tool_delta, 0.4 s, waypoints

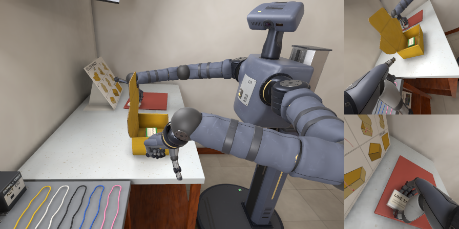R -236 500 1207, -11 99 2, 14 0 99, 45, tips 16 16 124, 21 76 125, 4 76 125, -13 76 121, -27 72 109. L -9 391 476, -2 100 3, 57 4 -82, 96, tips 17 31 114, 27 -146 94, 5 -40 64, -9 -38 59, -21 -38 54. Base. Camera 1326, 2 43 90, 100 -4 0

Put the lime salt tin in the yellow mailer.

R502497439500500500486t501520496i500488498m500492498r500498501l500500500 L501500500t500500500i500499498m500500500r500500500l501501500 B500500500
